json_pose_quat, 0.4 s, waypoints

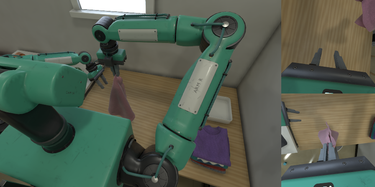R 421 19 411, 1 -1 -100, 5 -100 1, 4. L 536 201 167, -13 -43 -89, -99 6 12, 38. Base. Camera -28 -255 871, 60 22 -77, 28 -96 -5
{"right": {"position": [0.421, 0.019, 0.411], "rotation": [0.005, 1.000, 0.024, 0.002], "gripper": 0.004}, "left": {"position": [0.536, 0.201, 0.167], "rotation": [0.202, 0.677, -0.699, 0.113], "gripper": 0.038}, "base": [0.000, 0.000, 0.000]}

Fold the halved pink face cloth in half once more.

{"right": {"position": [0.422, 0.015, 0.410], "rotation": [0.005, 0.989, 0.148, -0.001], "gripper": 0.000}, "left": {"position": [0.530, 0.194, 0.163], "rotation": [0.249, 0.626, -0.726, 0.139]}}
